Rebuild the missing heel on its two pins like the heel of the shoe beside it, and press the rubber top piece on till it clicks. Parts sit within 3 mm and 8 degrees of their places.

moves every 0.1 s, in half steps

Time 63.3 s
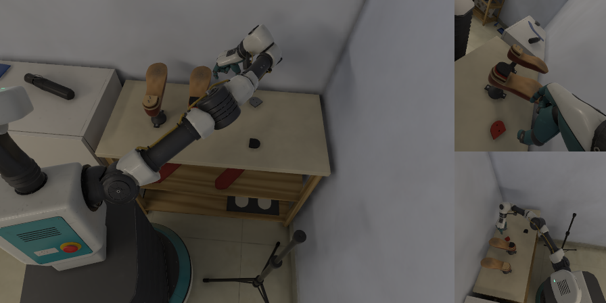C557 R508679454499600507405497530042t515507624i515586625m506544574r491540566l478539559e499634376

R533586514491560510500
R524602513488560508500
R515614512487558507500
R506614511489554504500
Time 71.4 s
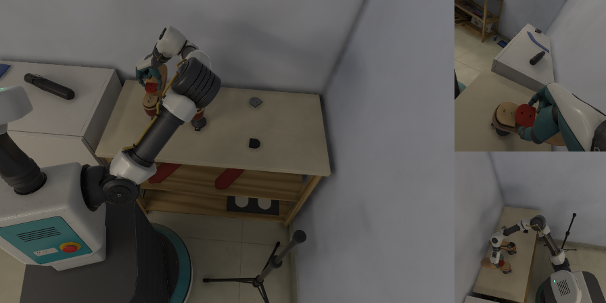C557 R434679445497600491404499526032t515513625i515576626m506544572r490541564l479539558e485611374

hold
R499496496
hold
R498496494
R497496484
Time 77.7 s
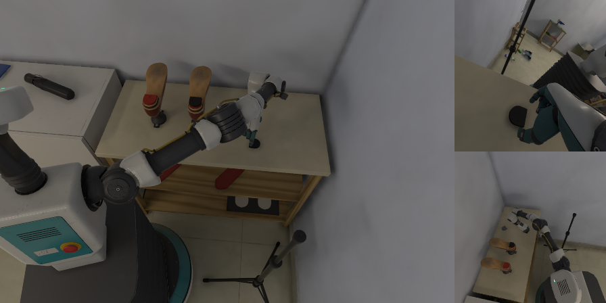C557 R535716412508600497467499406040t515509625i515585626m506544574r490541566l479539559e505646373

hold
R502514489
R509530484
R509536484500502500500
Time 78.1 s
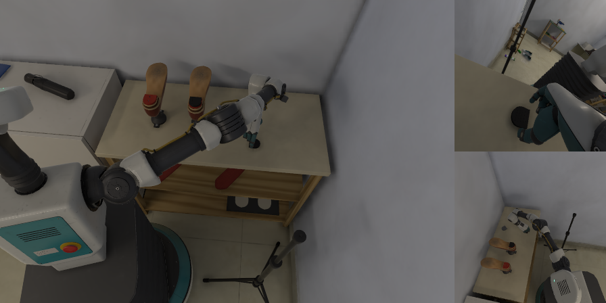C557 R537720411508600496467499406040t515509625i515585626m506544574r490541566l479539559e505647373

R503530490
R498520494
R497508497
hold
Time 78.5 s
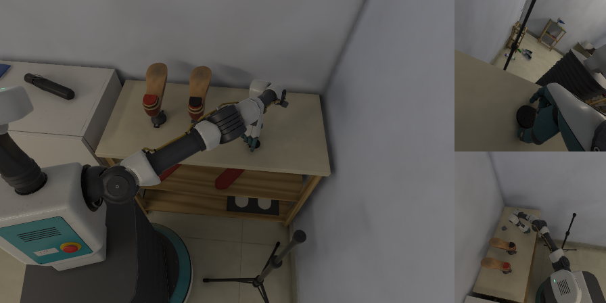C557 R537725410508600496466499406039t515510625i515585626m506544574r490541566l479539559e505649374

hold
Rt500504500i500498500
hold
hold
Rt500504500i500497500
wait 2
Rt500499500i500497500
hold
Ri500496500
hold
Ri500496500
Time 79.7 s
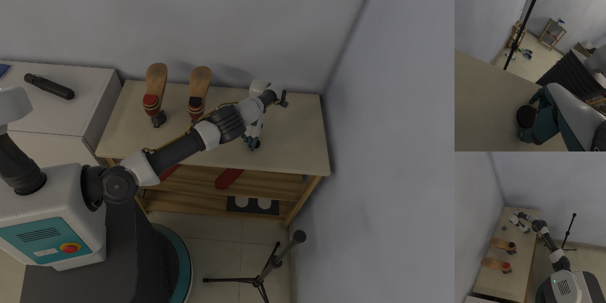C557 R537725410508600496466499406037t515510624i515581626m506544574r490541566l479539559e504649374

Ri500495499
hold
Ri500495500
Ri500496500
Ri500495500
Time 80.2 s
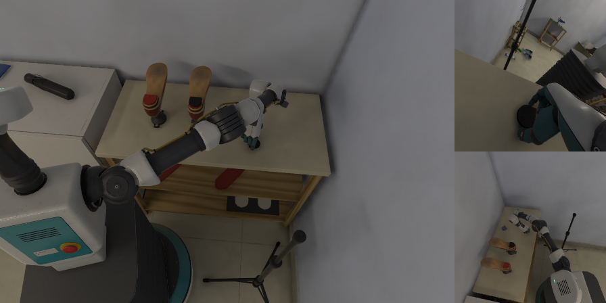C557 R538725410508600497466499406034t515510624i515576625m506544574r490541566l479539559e504649374

Ri500495500
Ri500495500
Ri500495500
Ri500494500
Ri500494500
Ri500493500
Ri501492499
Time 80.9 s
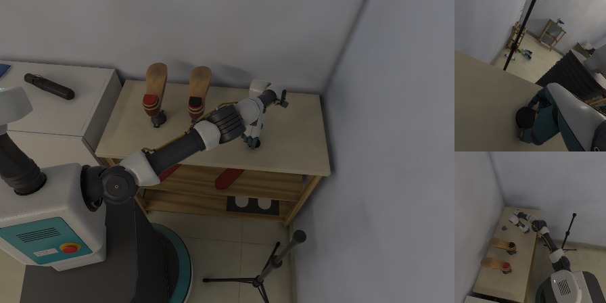C557 R537725410508600496466498406033t515509624i515571626m507544574r490541566l479539559e504650374

Ri501491499
Rt500503500i501494499
Ri500496499m500500499r500500499l500500499
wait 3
R497496497
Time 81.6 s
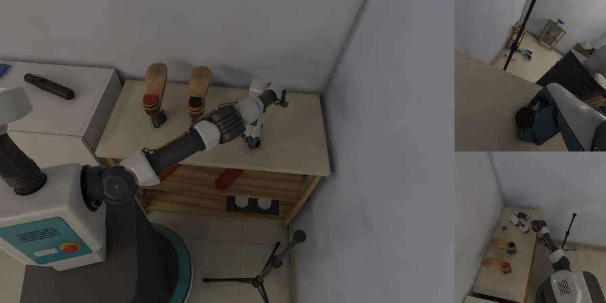C557 R537725410508600496466499406031t515510624i515569626m507544573r490541565l479539559e504650374

R497492497
R497486497m500500499r500500499
R495466498
R490446501504504499500
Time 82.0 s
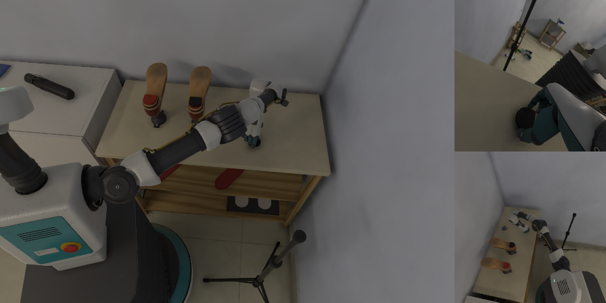C557 R537722410508600496466499406031t515509624i515568626m507544573r490540564l479539559e505648373

R471428519509516497500
R447422536515528495500
R430414548518536496500
R424412550516540498500
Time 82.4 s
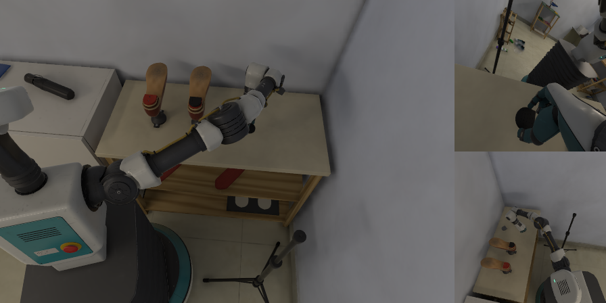C557 R528707418511599504450509414031t515509624i515568626m507544573r490540564l479539559e505642369

R421410547513542502500
R418410544512542504500
R415408541508542506500
R413412535505540509500
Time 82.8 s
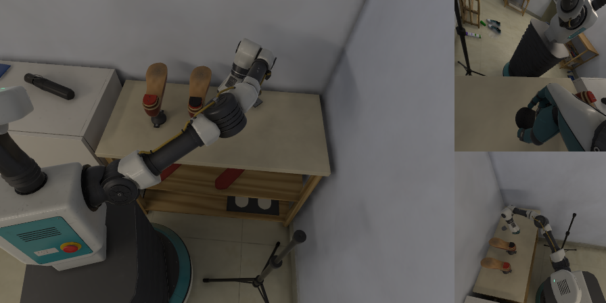C557 R512688429511599509427514434031t515509624i515568626m507544573r490540564l479539559e503633370

R406420534503542509500
R397430532501544510500
R388450531497544510500
R380468528495544510500
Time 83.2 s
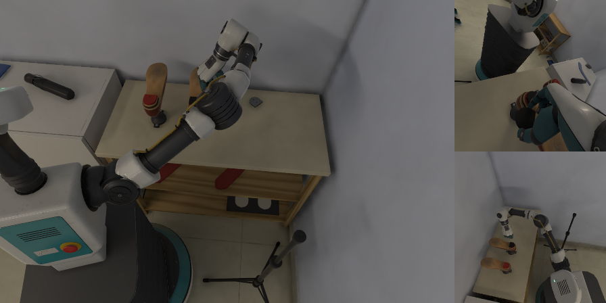C557 R491674436508600506409509459031t515509624i515568626m507544573r490540564l479539559e499625370

R376484527494544508500
R373494524494544508500
R372504522493544509500
R373510520492544507500
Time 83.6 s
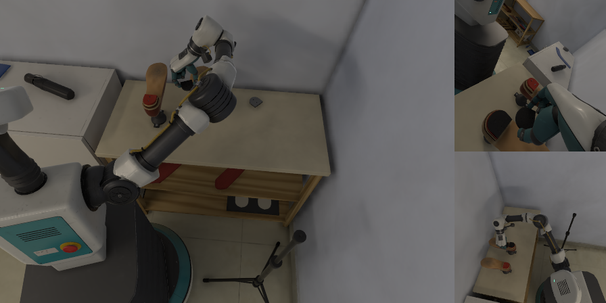C557 R465673441503600499401503489031t515509624i515568626m507544573r490540564l479539559e494619371

R377516518492544507500
R384520514494542506500
R403520509495534504500
R425516505497526503500
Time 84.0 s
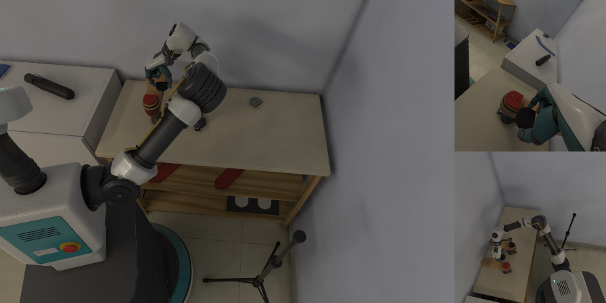C557 R441677444499600492402500518031t515509624i515568626m507544573r490540564l479539559e488613373

R452512502499516503500
R474508499501510502500
R489502498
hold
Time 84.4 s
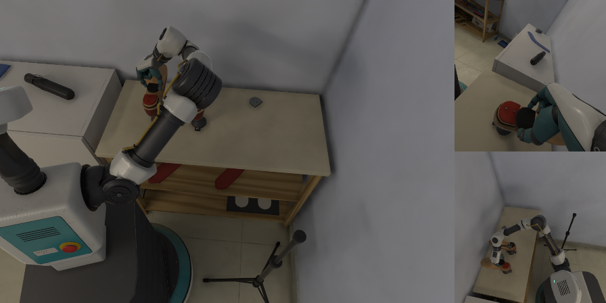C557 R434679445497600491403499526031t515509624i515568626m507544573r490540564l479539559e486611374

hold
hold
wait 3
R493498486
R489498474500498500500
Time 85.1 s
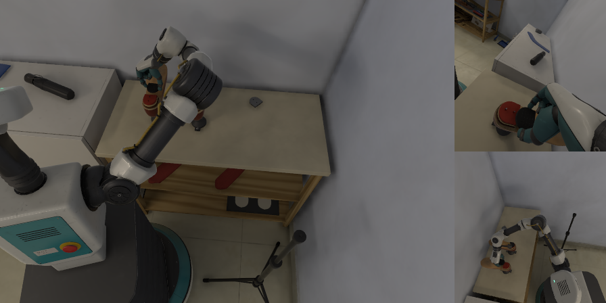C557 R434679444497600492403499526031t515509624i515568626m507544573r490540564l479539559e486611373

R485498465
R485500463501498502500
R485504469501498502500
R490508478
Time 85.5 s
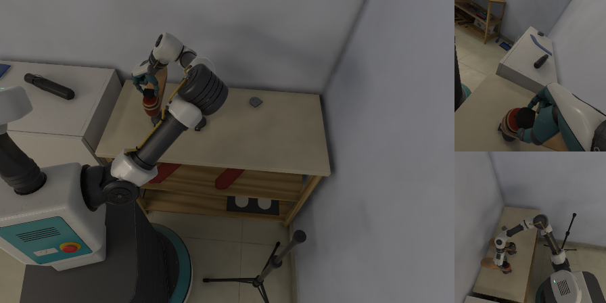C557 R431680437496600492403498525031t515509624i515568626m507544573r490540564l479539559e490613370

R493508487500498500500
R496506495
R499506496
R499506496
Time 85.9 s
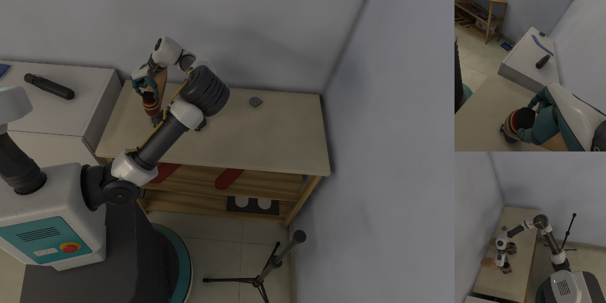C557 R430682436496600492403498524031t515509624i515568626m507544573r490540564l479539559e491613370

R499508496
R499508498
R499506498
hold
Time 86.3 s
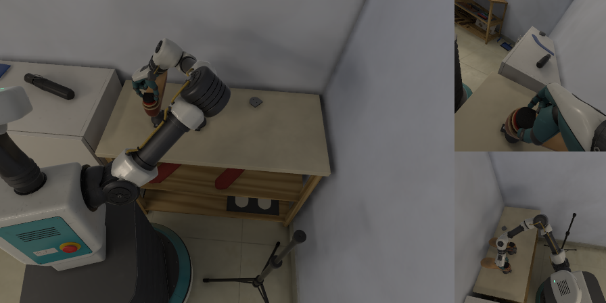C557 R430684436496600492403498524032t515509624i515568626m507544573r490540564l479539559e491614370

hold
hold
Rt500502500i500498500
R497496499t500499500i500499500
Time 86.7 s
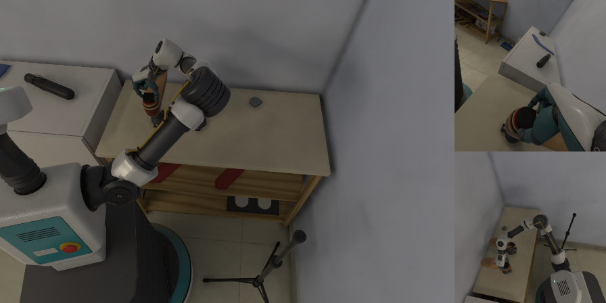C557 R430684436496600492403498524032t515509624i515568626m507544573r490540564l479539559e491614370

Rt500498500i500502500
Rt500496500i500504500
Rt500495500i500505500
R499496496t500498500i500507500
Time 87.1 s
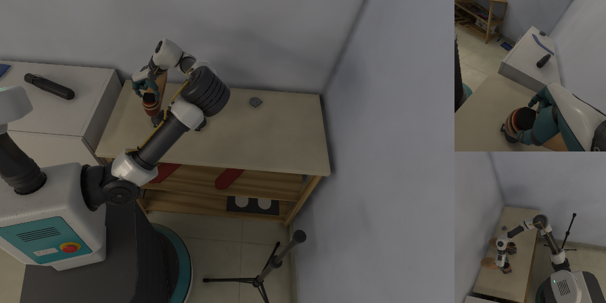C557 R430684436496600492403498524039t515504624i515573626m507544572r490540564l479539559e491614370

Rt500504500i500509500m500500501r500500501l500500501
Rt500508500
R501494497t500507500i500503499m500500501r500500501
R503488497t500505500
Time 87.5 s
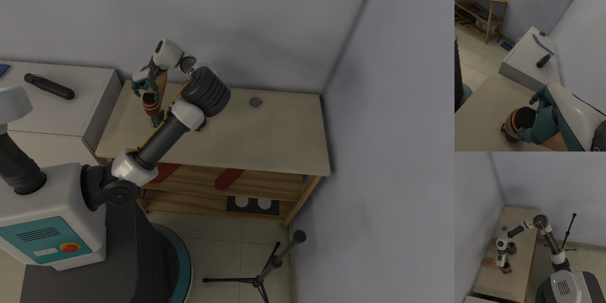C557 R431684436496600492403498524036t515511624i515580625m507544573r490540565l478539559e491614370

R505484496
R507484495
R505486496
Rm500500501
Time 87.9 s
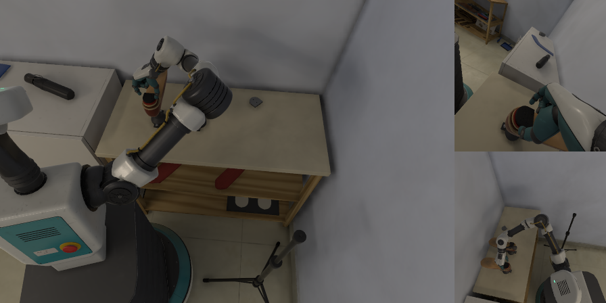C557 R432681436496600492403498524034t515513625i515580625m507544574r490540565l478539559e492615369

Rr500500501
hold
hold
Rt500511500i500488500
Rt500512500
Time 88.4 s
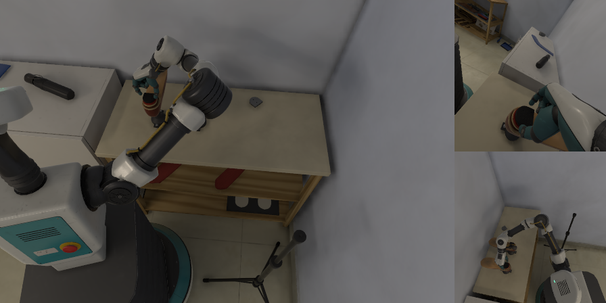C557 R432681436496600492403498524024t515519625i515574625m507544574r490540566l479539559e492614369

Rt500511500i501490500
Rt501513497i502488497m500500499r500500499l500500499
R499502498t500502500i500498500m499500500r499500500l501500500
R499506498t501513497i502487497m500500499r500500499l500500499
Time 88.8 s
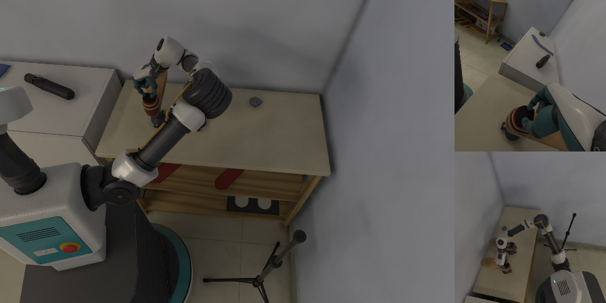C557 R432682436496600492403498524009t516530624i516564624m506543574r490540566l479539559e492615369

R499512498t499497501i499504501m500500501r500500501l500500501
R499518496t499496501i499505501
R497524497t498492502
R497530497499500498500t499490502i499507502
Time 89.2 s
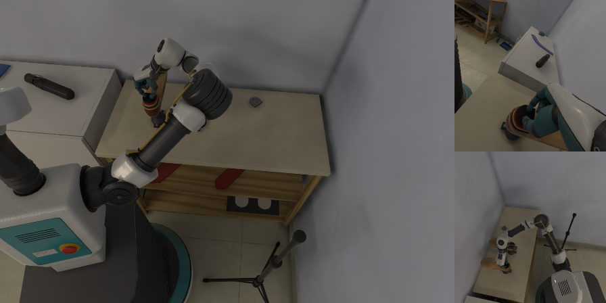C557 R432683436496600492403498524004t516533623i516561623m506544575r490540567l478539560e492615369

R497536499t499489502i498509502
R497540499t499488503i498510503r500500499
R499540498t499488503i498511503
R499500504500500500500t499486503i498514503
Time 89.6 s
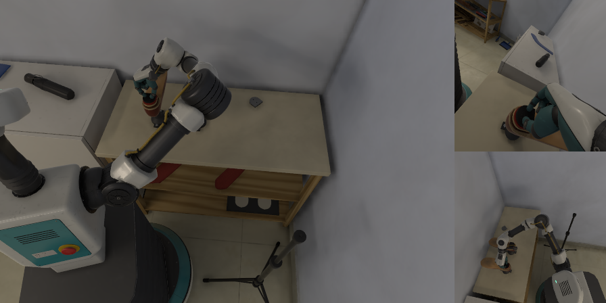C557 R432683436496600493403498525005t515532623i516561624m506544575r490540566l478539560e492615370

Rt499484503i497515503
R497504503t499486502i498513502
Rt499497500i499503500
Rt499499500i500499500
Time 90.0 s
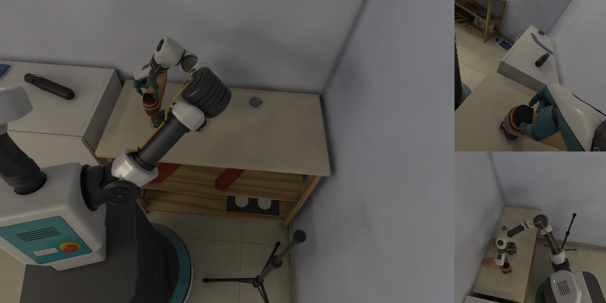C557 R432683437497600492403499525024t515520625i514575626m506544575r490540566l478539560e492615370

Rt499498500i501496499
R500496494t500486500i501508499
R499490490498498501500t500484499
R499488490
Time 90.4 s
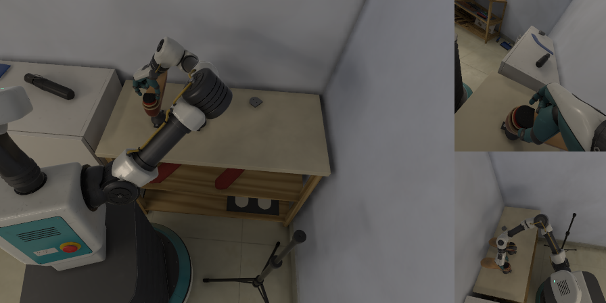C557 R432682436496600492403499524040t514508624i515581625m506544575r490540566l478539560e492615369

R500490494500498500500t501500500i500502500
R499494496t501505500
hold
Rt500503500
hold
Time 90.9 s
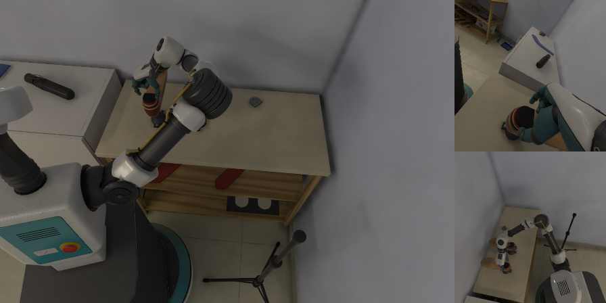C557 R432682436496600492403498524037t515511624i515582626m506544575r490540566l478539560e492615369

R497502499
R497508499
R497512499
R497512499
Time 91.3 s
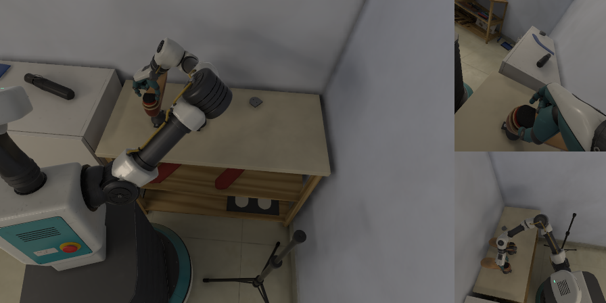C557 R432684436496600492403498524036t515512624i515582626m506544575r490540566l478539560e492615369

R497508499
R497502499
hold
hold
R497496499t500504500i500495500
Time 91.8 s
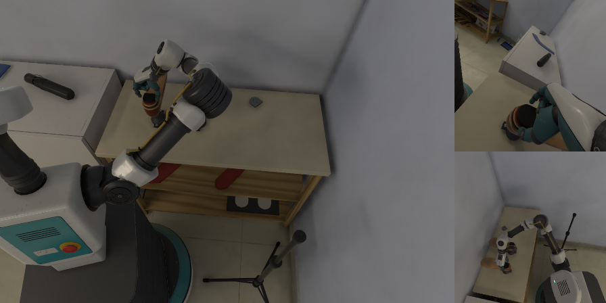C557 R432685436496600492403498524036t515512624i515582626m506544575r490540566l478539560e492615370

hold
Rt500504500i500495500
Rt500504500i500494500
Rt500499500i500494500
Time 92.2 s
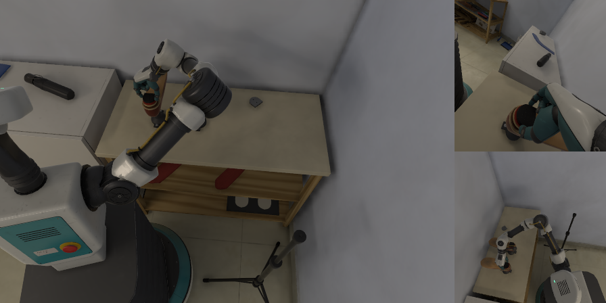C557 R432685436496600492403498524029t515515625i515575626m506544575r490540566l478539560e492615370

Ri500494500
Rt500504499i500496499m500500499l500500499
Rt501506500i501495499m500500497r500500497l501500497
Rt500507500i501494499
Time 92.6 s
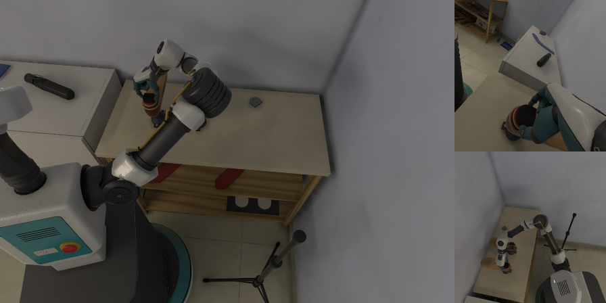C557 R432685436496600492403498524028t515515624i515574625m506544573r490540564l479539558e492615370

R499496498m500500497r500500497l501500497
R499494498m500500497r500500497
Rm500500497l500501498
R499494498
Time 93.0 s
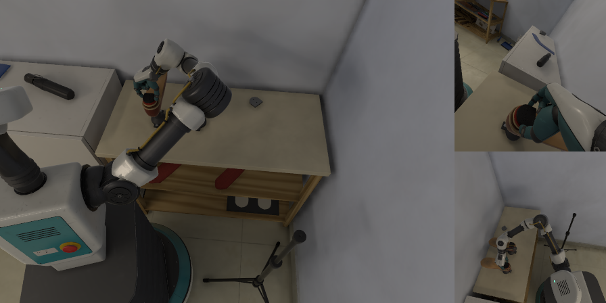C557 R432685436496600492403499524028t515516625i515574626m506544569r490540561l479540555e492615370

R499492498m500500498r499501499l500501499
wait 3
Rt500502500i500497500
Rt500500499i500499500
Rt500498500i500502500
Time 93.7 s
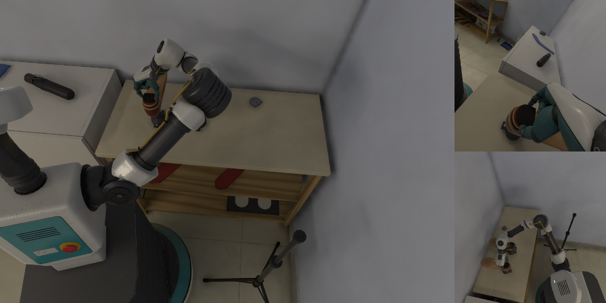C557 R432684436496600492403498524029t515515625i515575626m506544568r490541560l479540555e492615370

Rt500496500i500504500
Rt500490500i500511499m500500502r500500502l500500501
R497498497t500488500i500515500m500500504r500499503l500499502
Rt500492500i500511500m500500505r500499504l500499504
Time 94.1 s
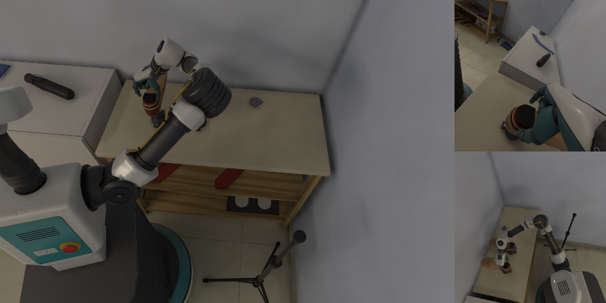C557 R432684436496600492403498524044t515506625i515586626m506543570r490540562l478540556e492615370

Rm500500504r500500502l501499503
Rr500500502
Rr500500502l501500501
R499484496m500500501l500500501
